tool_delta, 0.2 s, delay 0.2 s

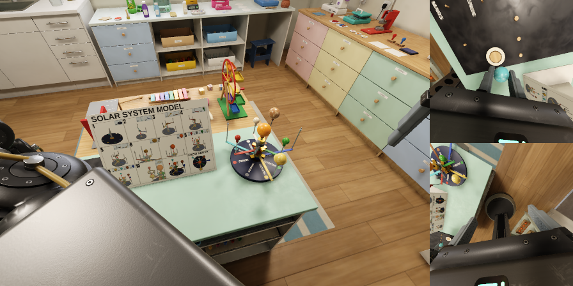R 327 211 167, 0 100 0, 81 0 -59, 110. L -466 564 271, 0 100 0, 22 0 98, 30. Base. Head 36 48. Camera 682, 0 74 67, 100 0 0

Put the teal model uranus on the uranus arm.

R500500500 L408581497500500500490 B500500500
